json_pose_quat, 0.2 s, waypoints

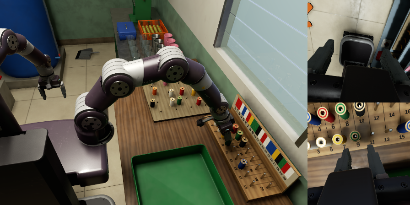R 49 -736 122, -1 -42 -91, -100 0 1, 34. L 514 51 55, 0 0 -100, 0 -100 0, 94. Base. Camera -461 -263 862, 71 -18 -68, -21 -98 5
{"right": {"position": [0.049, -0.736, 0.122], "rotation": [0.153, 0.692, -0.690, 0.148], "gripper": 0.034}, "left": {"position": [0.514, 0.051, 0.055], "rotation": [0.001, -1.000, 0.000, 0.000], "gripper": 0.094}, "base": [0.000, 0.000, 0.000]}

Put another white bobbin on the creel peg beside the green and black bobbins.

{"right": {"position": [0.101, -0.720, 0.121], "rotation": [0.146, 0.724, -0.656, 0.154]}}
